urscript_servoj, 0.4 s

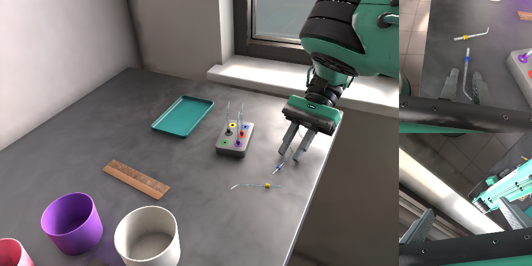R joints 110 10 -90 82 109 -96 73, 576 44 381, 0 0 -100, 0 100 0, 110. L joints 83 9 -129 58 92 -107 -15, 618 252 15, -37 74 -57, 89 45 0, 24. Torso joints 700. Camera 208 569 479, 76 -22 -62, -35 -93 -10
servoj([1.9170, 0.1792, -1.5661, 1.4307, 1.8977, -1.6818, 1.2711]) # right
rq_move(0) # right
servoj([1.4558, 0.1579, -2.2433, 1.0051, 1.6017, -1.8635, -0.2604]) # left
rq_move(199) # left
set_torso([0.700])

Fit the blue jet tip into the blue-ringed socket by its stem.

servoj([1.4551, 0.1571, -2.2430, 1.0040, 1.6022, -1.8642, -0.2612]) # left
rq_move(255) # left
